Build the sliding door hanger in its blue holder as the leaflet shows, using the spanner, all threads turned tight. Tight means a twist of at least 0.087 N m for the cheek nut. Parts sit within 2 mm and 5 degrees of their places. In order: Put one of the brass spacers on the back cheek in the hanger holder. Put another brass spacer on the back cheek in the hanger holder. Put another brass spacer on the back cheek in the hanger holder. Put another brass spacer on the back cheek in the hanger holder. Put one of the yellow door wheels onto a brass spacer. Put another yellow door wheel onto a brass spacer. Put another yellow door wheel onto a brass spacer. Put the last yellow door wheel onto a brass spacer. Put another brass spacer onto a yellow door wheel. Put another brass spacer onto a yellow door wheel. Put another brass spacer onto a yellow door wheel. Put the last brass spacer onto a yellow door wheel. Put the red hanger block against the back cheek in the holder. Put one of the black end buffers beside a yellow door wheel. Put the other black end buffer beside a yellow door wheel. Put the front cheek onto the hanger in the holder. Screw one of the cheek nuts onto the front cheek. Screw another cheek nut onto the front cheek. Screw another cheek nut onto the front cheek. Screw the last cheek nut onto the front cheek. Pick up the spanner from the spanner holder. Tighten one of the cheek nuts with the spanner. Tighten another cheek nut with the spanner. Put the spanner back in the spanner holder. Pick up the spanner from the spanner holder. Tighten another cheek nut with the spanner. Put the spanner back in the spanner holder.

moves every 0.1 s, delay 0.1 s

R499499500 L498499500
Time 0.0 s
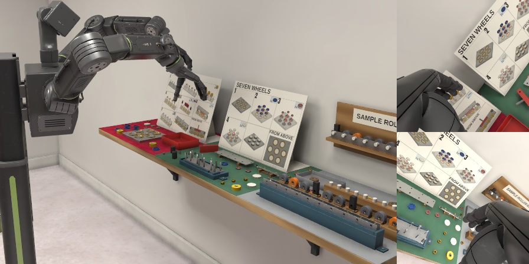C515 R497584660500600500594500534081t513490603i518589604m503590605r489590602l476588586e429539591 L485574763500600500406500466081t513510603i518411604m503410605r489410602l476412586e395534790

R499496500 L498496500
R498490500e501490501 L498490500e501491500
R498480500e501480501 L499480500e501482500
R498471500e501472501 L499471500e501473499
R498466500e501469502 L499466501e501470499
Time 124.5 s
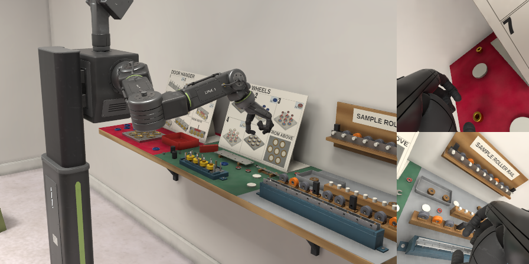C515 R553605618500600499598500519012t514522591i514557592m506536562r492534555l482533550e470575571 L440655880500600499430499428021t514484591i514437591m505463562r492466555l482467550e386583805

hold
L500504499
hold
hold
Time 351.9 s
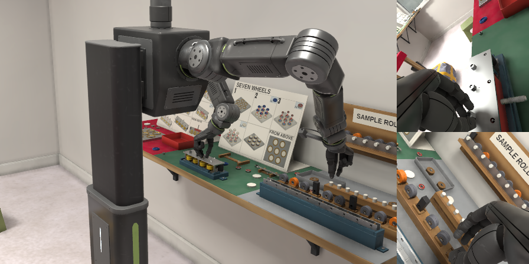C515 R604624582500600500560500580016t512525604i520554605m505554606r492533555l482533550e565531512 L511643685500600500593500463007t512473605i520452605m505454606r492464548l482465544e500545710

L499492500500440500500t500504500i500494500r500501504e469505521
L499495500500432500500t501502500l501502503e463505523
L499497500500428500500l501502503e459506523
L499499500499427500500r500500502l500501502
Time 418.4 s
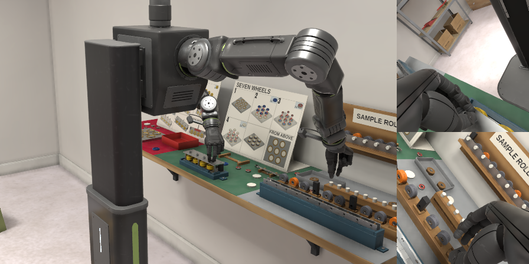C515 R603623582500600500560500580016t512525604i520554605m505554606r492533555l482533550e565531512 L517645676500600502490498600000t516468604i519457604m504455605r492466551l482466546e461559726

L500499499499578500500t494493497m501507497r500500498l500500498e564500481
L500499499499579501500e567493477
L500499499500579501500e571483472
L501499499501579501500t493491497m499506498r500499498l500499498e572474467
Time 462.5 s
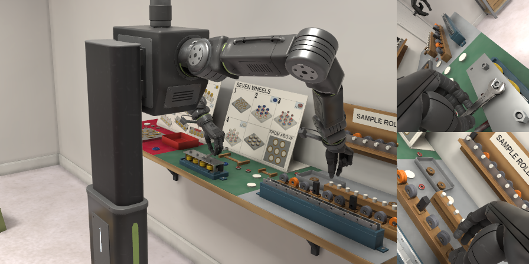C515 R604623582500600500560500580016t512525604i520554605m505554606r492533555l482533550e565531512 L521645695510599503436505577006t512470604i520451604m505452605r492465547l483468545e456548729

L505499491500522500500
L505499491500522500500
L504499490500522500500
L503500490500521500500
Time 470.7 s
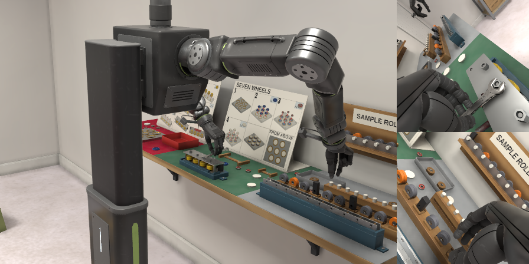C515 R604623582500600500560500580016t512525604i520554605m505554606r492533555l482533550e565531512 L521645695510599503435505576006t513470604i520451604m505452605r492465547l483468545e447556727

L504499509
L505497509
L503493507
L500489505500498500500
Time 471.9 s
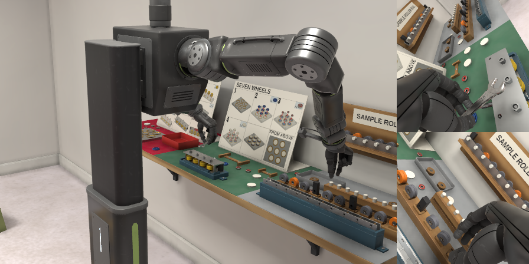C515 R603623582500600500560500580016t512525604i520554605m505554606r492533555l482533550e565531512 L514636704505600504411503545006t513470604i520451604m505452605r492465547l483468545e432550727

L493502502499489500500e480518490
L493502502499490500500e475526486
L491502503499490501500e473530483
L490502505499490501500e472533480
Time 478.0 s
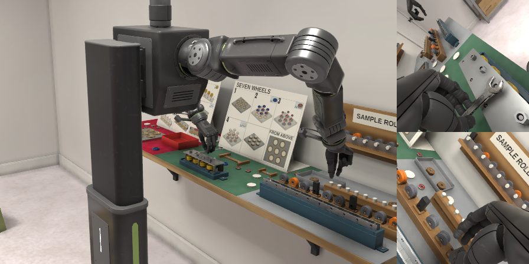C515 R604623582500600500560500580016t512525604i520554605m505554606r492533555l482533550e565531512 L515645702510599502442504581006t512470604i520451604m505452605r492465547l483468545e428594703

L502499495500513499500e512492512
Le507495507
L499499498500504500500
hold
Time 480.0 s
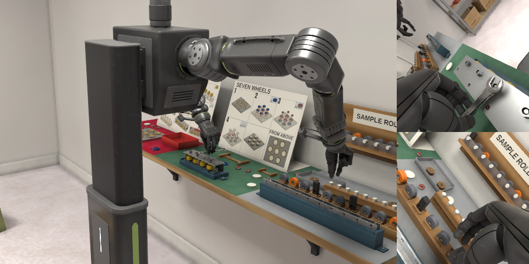C515 R604623582500600500560500580016t512525604i520554605m505554606r492533555l482533550e565531512 L516645701511599500454505589006t512470604i520451604m505452605r492465547l483468545e432591707

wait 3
L500499499500503500500
L501499497500506500500e507497505
L502499494500513500500e513494509
L503499492500519500500e518492512
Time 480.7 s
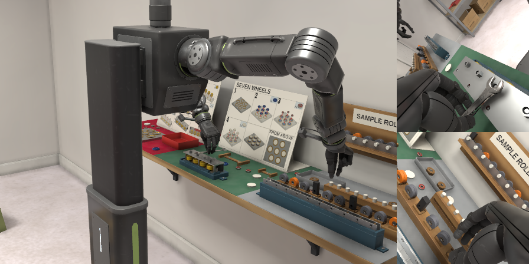C515 R603623582500600500560500580016t512525604i520554605m505554606r492533555l482533550e565531512 L516645700511599500458504590006t512470604i520451604m505452605r492465547l483468545e433591708

L503499490500523500500e523491513
L503499488500525500500e525491513
L503499488500526500500e525491512
L502499488500525500500e525491511
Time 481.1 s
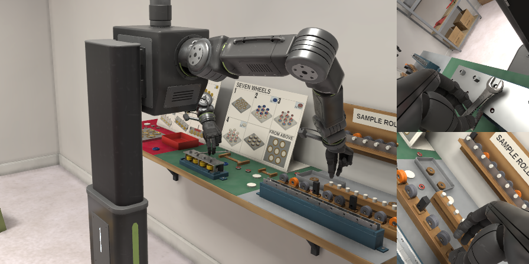C515 R604623582500600500560500580016t512525604i520554605m505554606r492533555l482533550e565531512 L518645697510599498480504598006t512470604i520451604m505452605r492465547l483468545e438588711

L501499490500521500500e521492509
L500499493500515500500e515493507
hold
hold
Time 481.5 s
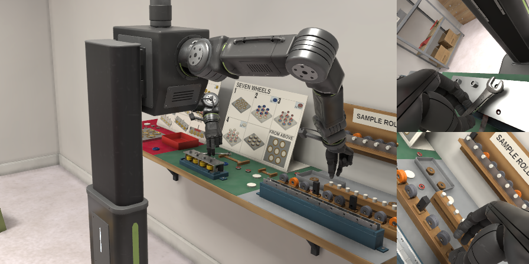C515 R604624582500600500560500580016t512525604i520554605m505554606r492533555l482533550e565531512 L518644694510599496501504600006t512470604i520451604m505452605r492465547l483468545e445586714

hold
hold
hold
hold
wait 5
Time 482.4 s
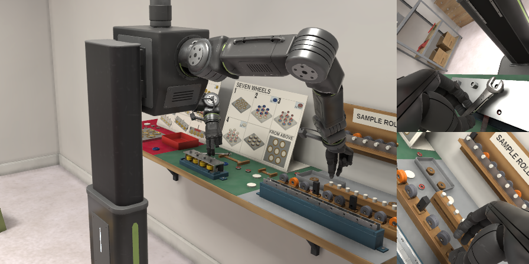C515 R604623582500600500560500580016t512525604i520554605m505554606r492533555l482533550e565531512 L518644694510599495503504600006t512470604i520451604m505452605r492465547l483468545e446585715

hold
hold
hold
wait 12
L499500502500496500500e498495503
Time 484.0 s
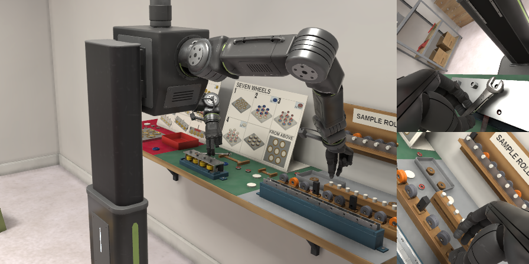C515 R604623582500600500560500580016t512525604i520554605m505554606r492533555l482533550e565531512 L518644694510599495503504600006t512470604i520451604m505452605r492465547l483468545e446585715

L499500503500493500500e496491506
L500500504500493500500
L501499503e501491506
L504499503e505493505
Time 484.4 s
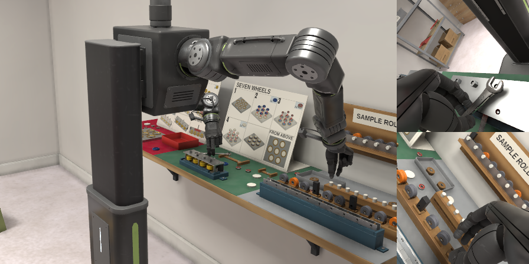C515 R604623582500600500560500580016t512525604i520554605m505554606r492533555l482533550e565531512 L518645695510599496498504600006t512470604i520451604m505452605r492465547l483468545e445584716

L506499503e508493505
L509498503e510495504
L509497503e511495504
L507493503e508492505
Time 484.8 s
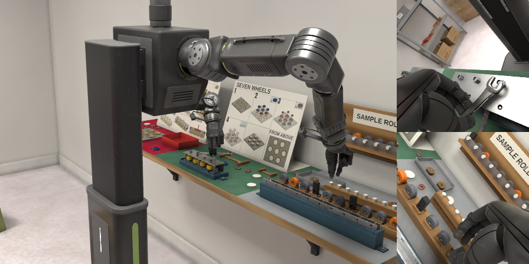C515 R604623582500600500560500580016t512525604i520554605m505554606r492533555l482533550e565531512 L520644696510599496496504600006t512470604i520451604m505452605r492465547l483468545e447582717

L503489503500498500500e503490506
L498484505500492500500
L493480508500484501500
L487479513500474503500
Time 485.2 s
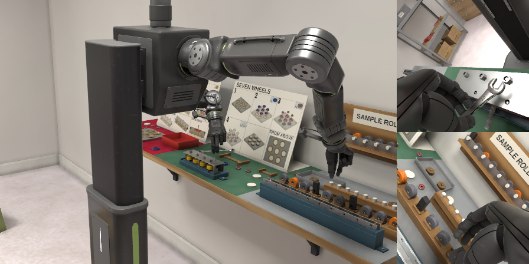C515 R604623582500600500560500580016t512525604i520554605m505554606r492533555l482533550e565531512 L522642697510599496494504600006t512470604i520451604m505452605r492465547l483468545e448579719

L483481518500464504500
L480490523500455505500
L479500524499450506500
L480511524499449506500
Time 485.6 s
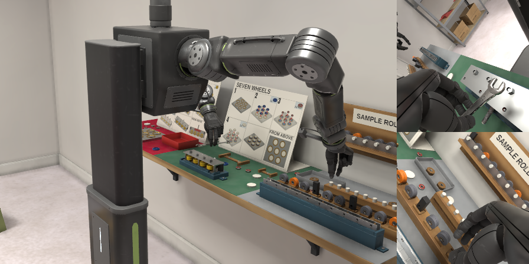C515 R604623582500600500560500580016t512525604i520554605m505554606r492533555l482533550e565531512 L518636701507600500462503593006t512470604i520451604m505452605r492465547l483468545e438573721

L481518522498451505500
L484520518498459503500
L487518514499468501500
L492512508500479500500
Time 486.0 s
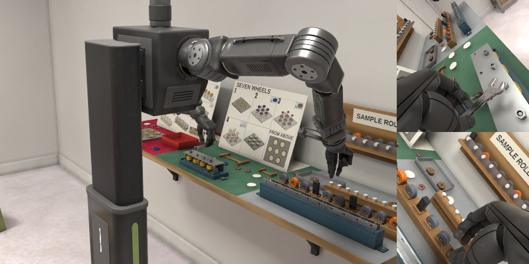C515 R603623582500600500560500580016t512525604i520554605m505554606r492533555l482533550e565531512 L512641709500600500421500562006t512470604i520451604m505452605r492465547l483468545e427569720

hold
hold
hold
hold
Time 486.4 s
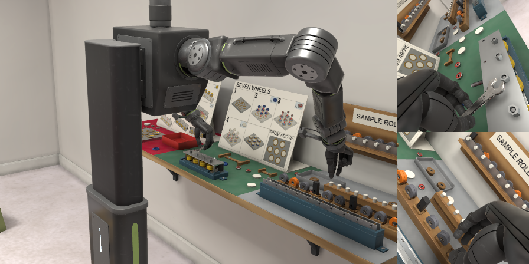C515 R603623582500600500560500580016t512525604i520554605m505554606r492533555l482533550e565531512 L510644711500600500412500547006t512470604i520451604m505452605r492465547l483468545e425568720

hold
L495496500500495500500
L491493500500489500500
L485490501500479500500
L482488499500472500500e476483495
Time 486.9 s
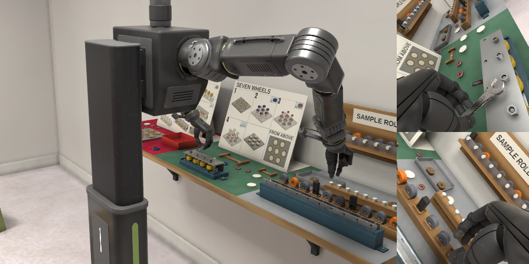C515 R604623582500600500560500580016t512525604i520554605m505554606r492533555l482533550e565531512 L510643711500600500410500543006t512470604i520451604m505452605r492465547l483468545e423566720

L487490496499474499500e474500487
L488494498499479499500e471522475
L490499500500484499500e473535468
L488502503500486500500e474539464
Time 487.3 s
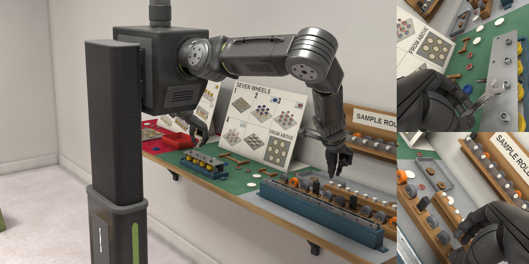C515 R603623582500600500560500580016t512525604i520554605m505554606r492533555l482533550e565531512 L506640710500600499402501519006t512470604i520451604m505452605r492465547l483468545e416565717

L488503504501487500500e478538463
L488503503501488501500e482537463
L489503502501488501500e486536462
L490503501500488501500e489535462
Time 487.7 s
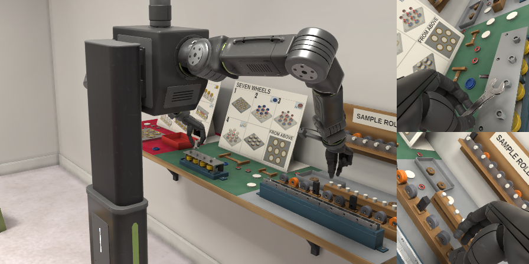C515 R603623582500600500560500580016t512525604i520554605m505554606r492533555l482533550e565531512 L503641711501600499400501505006t512470604i520451604m505452605r492465547l483468545e409576706

L490505501500486500500e492538456
L489508501500484500500e495543447
L489509501500485500500e498538450
hold
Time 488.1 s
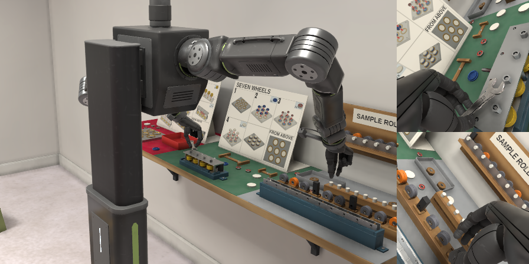C515 R603623582500600500560500580016t512525604i520554605m505554606r492533555l482533550e565531512 L500642712501600499400501491006t512470604i520451604m505452605r492465547l483468545e405587694

L495504499501494501500
hold
hold
hold
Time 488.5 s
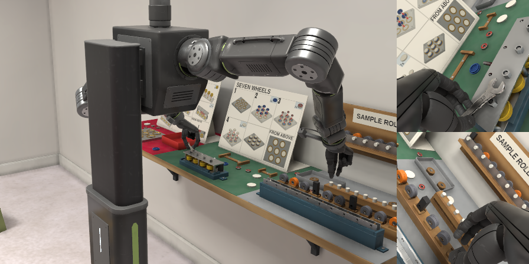C515 R603623582500600500560500580016t512525604i520554605m505554606r492533555l482533550e565531512 L498644712500600500402500481006t512470604i520451604m505452605r492465547l483468545e405594685

hold
L501500498502500499500
L501500496505499499500e501508487
L502500495507499498500e502512480
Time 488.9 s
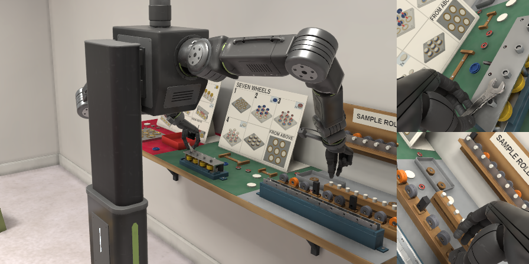C515 R603623582500600500560500580016t512525604i520554605m505554606r492533555l482533550e565531512 L498644712500600501402500481006t512470604i520451604m505452605r492465547l483468545e405594685

L501500495508498498500e503515475
L501500495508498499500e504514476
L501500496506499499500e505513478
L501500495e506511481
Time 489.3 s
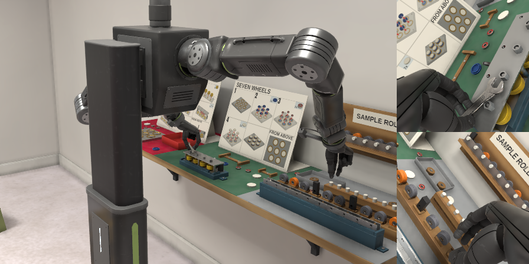C515 R603623582500600500560500580016t512525604i520554605m505554606r492533555l482533550e565531512 L499644711502600509402503479006t512470604i520451604m505452605r492465547l483468545e406598678

L502500495e506511483
L502500494501500500500e507510484
L502500494e508510485
L502500494e508510485
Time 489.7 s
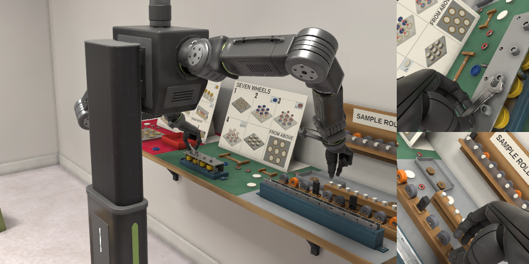C515 R603623582500600500560500580016t512525604i520554605m505554606r492533555l482533550e565531512 L500645709502599511402504479006t512470604i520451604m505452605r492465547l483468545e407601673

L502500494e508509486
L503500496500502500500e507507491
L503499498500506500500e507505498
L505499500500512500500e507503506
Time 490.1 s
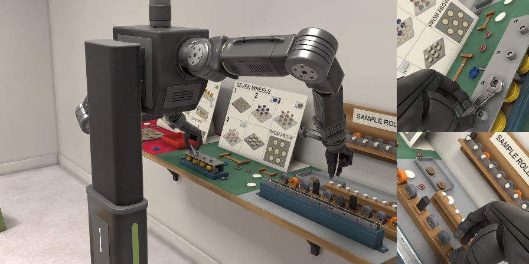C515 R603623582500600500560500580016t512525604i520554605m505554606r492533555l482533550e565531512 L501645708502599511402504480006t512470604i520451604m505452605r492465547l483468545e409604668

L507499501500518500500e508502512
L509499502500521500500
L510500501500523500500
L511499500500524500500
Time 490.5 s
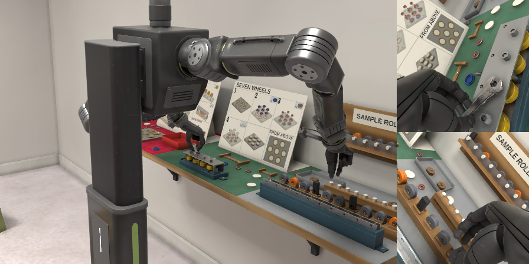C515 R603623582500600500560500580016t512525604i520554605m505554606r492533555l482533550e565531512 L503645708504599511400504498006t512470604i520451604m505452605r492465547l483468545e412605671

L510499500500523499500
L508499499500519499500
L505499499500514499500
L503499499
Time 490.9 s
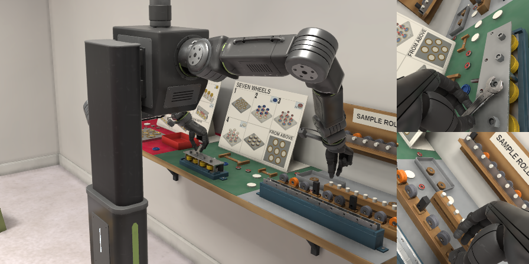C515 R604623582500600500560500580016t512525604i520554605m505554606r492533555l482533550e565531512 L506645708506599510402504521006t512470604i520451604m505451605r492465547l483468545e414603680

hold
L500500500499502500500
hold
hold
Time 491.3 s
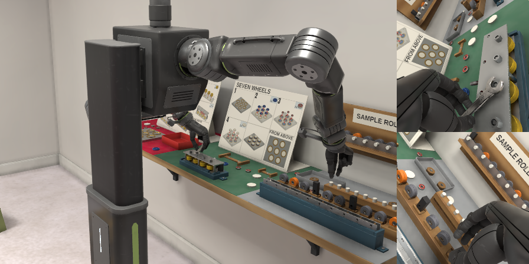C515 R603623582500600500560500580016t512525604i520554605m505554606r492533555l482533550e565531512 L507645708507599509403504526006t512470604i520451604m505451605r492465547l483468545e414602682

L499499500500500500500
hold
L500499499500503500500
L502500499500506500500
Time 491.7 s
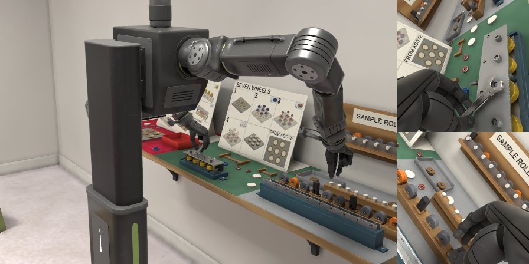C515 R603623582500600500560500580016t512525604i520554605m505554606r492533555l482533550e565531512 L507645708507599509404504526006t512470604i520451604m505451605r492465547l483468545e415602683

L504500498500511500500
L506500498500516500500
L508499497500519500500
L508499496500521500500
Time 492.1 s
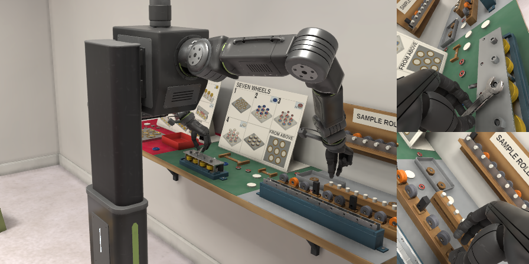C515 R603623582500600500560500580016t512525604i520554605m505554606r492533555l482533550e565531512 L509645707508599508407504537006t512470604i520451604m505451605r492465547l483468545e416601686

L508499495500521499500
L508499495500522499500
L508499494500522499500
L508499494500522500500e516493522
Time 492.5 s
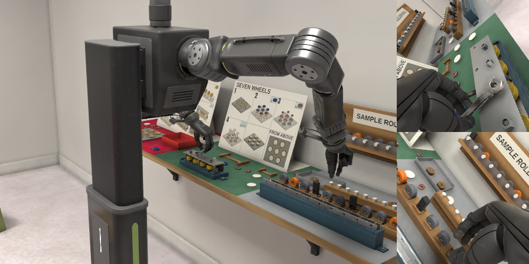C515 R603623582500600500560500580016t512525604i520554605m505554606r492533555l482533550e565531512 L512645706510599506418504557006t512470604i520451604m505451605r492465547l483468545e420600691

L507499493500522500500e516489525
L507499494500521500500e515486527
L505499495500517500500e512487522
L503499496500513500500e510489517
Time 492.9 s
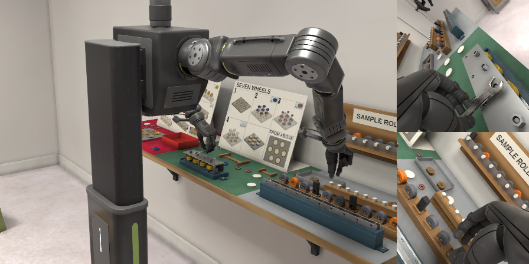C515 R604623582500600500560500580016t512525604i520554605m505554606r492533555l482533550e565531512 L514645704511599504433504574006t512470604i520451604m505451605r492465547l483468545e425598698

Le506493511
hold
hold
hold
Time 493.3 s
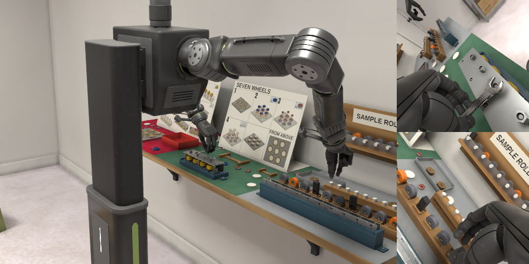C515 R604623582500600500560500580016t512525604i520554605m505554606r492533555l482533550e565531512 L515645703511599503440504580006t512470604i520451604m505451605r492465547l483468545e428595702

hold
L500500499500503500500
L501500497500506500500e506496506
L503500495500511500500e510493512
L503500494500516500500e513490516
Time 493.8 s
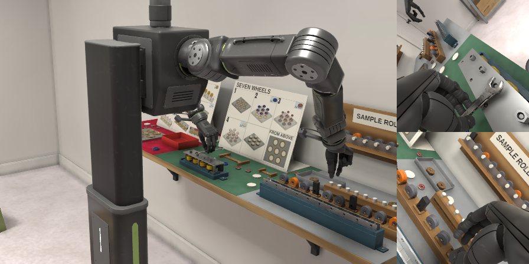C515 R603623582500600500560500580016t512525604i520554605m505554606r492533555l482533550e565531512 L515645702511599503442504581006t512470604i520451604m505451605r492465547l483468545e428595703

L504499493500519500500e517489517
L504499492500520500500e518489516
L503499492500520500500e519489515
L503499491500521500500e519489515
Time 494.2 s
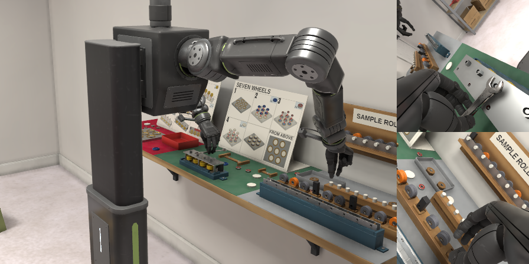C515 R604623582500600500560500580016t512525604i520554605m505554606r492533555l482533550e565531512 L517645700511599501457504590006t512470604i520451604m505451605r492465547l483468545e433591707

L502499490500521500500e520490514
L502499491500520500500e520490513
L501499492499517500500e517492510
L500499494499512500500e513493507
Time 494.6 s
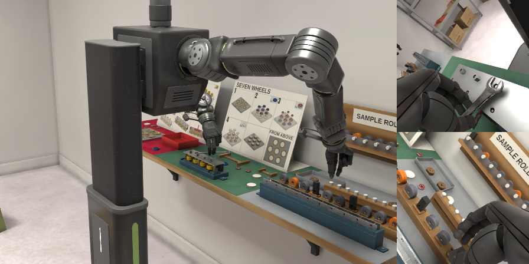C515 R604623582500600500560500580016t512525604i520554605m505554606r492533555l482533550e565531512 L518645697511599499477504597006t512470604i520451604m505451605r492465547l483468545e439588711

Le508496505
L499499498500504500500
hold
hold
